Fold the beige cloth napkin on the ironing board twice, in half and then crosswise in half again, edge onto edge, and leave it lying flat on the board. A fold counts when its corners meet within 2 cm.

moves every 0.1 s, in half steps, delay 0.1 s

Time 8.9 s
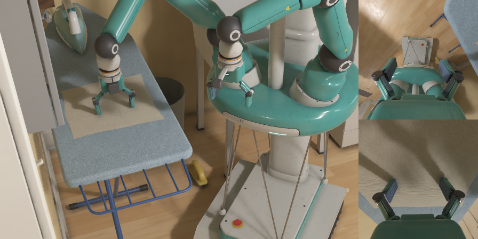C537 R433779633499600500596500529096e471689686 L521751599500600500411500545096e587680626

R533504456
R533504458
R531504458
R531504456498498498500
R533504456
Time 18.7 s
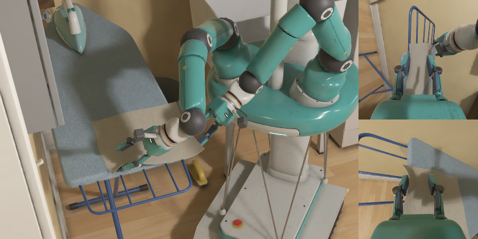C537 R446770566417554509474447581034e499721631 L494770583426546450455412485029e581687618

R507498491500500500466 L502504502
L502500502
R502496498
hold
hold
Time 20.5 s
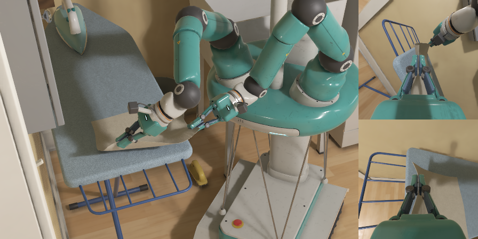C537 R444757569421561496470468590002e495705642 L494762588418514444460417538002e575690617

R491474523483500494500 L496482519464510499500
R489476526481500492500 L497484523464510499500
R490476530479500493500 L497484525464512499500
R488478532477500493500 L495484525464512499500
R488480532477500493500 L495486525463512497500
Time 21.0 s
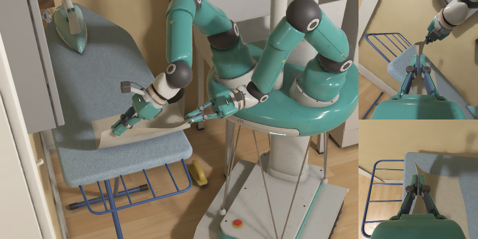C537 R441751576425564484469487594002e491693655 L493758593413497451464436568002e572693615

R488482532477500491500 L493488527463512495500
R488484534475500491500 L491490527463514495500
R488486536475502491500 L492490529465514494500
R489488538477500493500 L494490529465512494500
R489490538477500493500 L492494529465512494500
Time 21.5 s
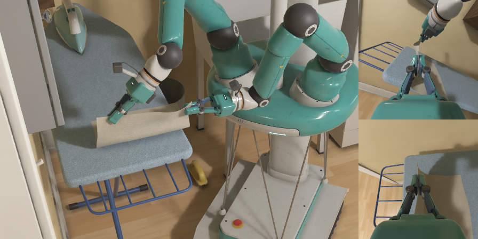C537 R438748584429564471469509595002e488686667 L491756600408488463470462587002e570696613

R489492538475500491500 L490496530465514492500
R487496540477500491500 L490496532465514490500
R487498540479500493500 L492496531465514490500
R489500538481500494500 L492498531467514492500
R489502538483500494500 L492500529467512490500
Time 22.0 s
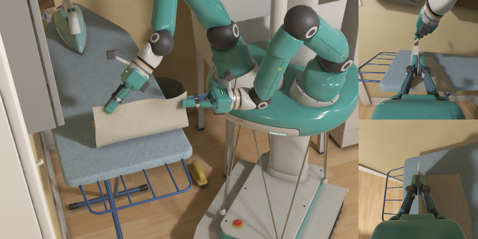C537 R435747596434561455470533589002e485680685 L488755609403486481481498598002e571697612

R489504538485502494500 L490502530465512490500
R489504538483502496500 L490502530464514488500
R488508536483500496500 L491506527466514488500
R488510536485500496500 L493506527466514488500
R490512533489500495500 L491508527466512488500
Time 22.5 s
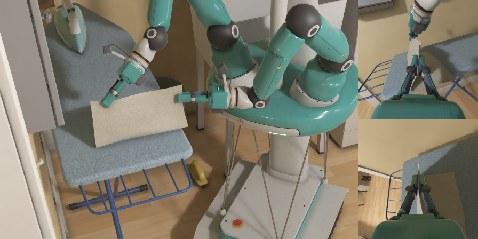C537 R431750606437556447472547584002e485679695 L485757617400493497495532595002e572695612

R492514531494500497500 L491508527466512486500
R490516530 L493510525468514486500
R490518530 L493512523468514486500
R493520527 L493514521468512484500
R493520525 L493514521468512484500
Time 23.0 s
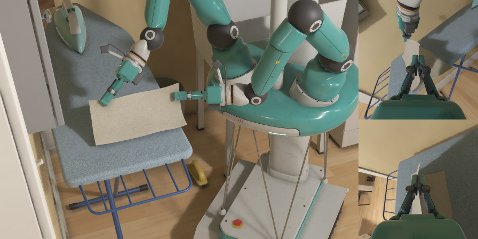C537 R429755614438556445473550582002e484679699 L483761623401507509511559580002e574692615

R493522521 L494516519468512484500
R494526519 L494516517468512484500
R494528517 L496518515468512484500
R496528515 L498520512468512482500
R498530512 L497522510468512482500
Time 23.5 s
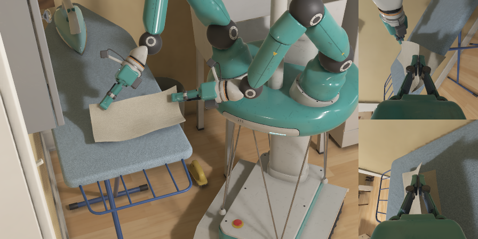C537 R427763619438556445473550582002e482680699 L482766627405526515530577556002e575689618

R499532508 L497522508469510482500
R499530504 L499520504474508483500
R500524502 L498516502480506486500
R500512502 L500508502489504493500
hold
